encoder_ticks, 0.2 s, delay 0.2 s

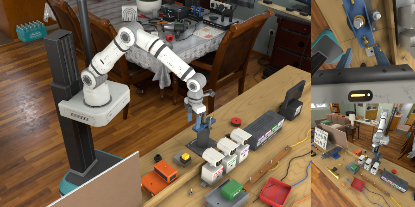R joints 5 37 84 0 59 -60, 664 -57 179, 0 0 -100, 82 -58 0, 56. Torso joints 490. Base. Camera 1039 -1200 1127, -37 73 -57, 90 44 -1
2109,2464,3005,2048,2724,1363,56,490,0,0,2048

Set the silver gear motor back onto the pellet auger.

2141,2457,2994,2053,2745,1493,74,490,0,0,2048
